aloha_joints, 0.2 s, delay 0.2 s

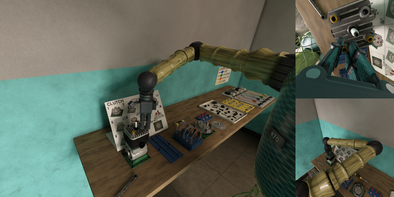R joints 96 58 72 125 85 78 -129, 594 -226 227, 1 0 -100, 28 -96 0, 16. Torso joints 813. Base. Camera 453 347 642, 21 -89 -41, -97 -24 4
[1.677, 1.007, 1.262, 2.178, 1.486, 1.358, -2.258, 0.14, 0.813, 0.000, 0.000, 0.000]

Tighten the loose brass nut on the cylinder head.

[1.678, 1.005, 1.258, 2.176, 1.486, 1.354, -2.319, 0.00, 0.813, 0.000, 0.000, 0.000]
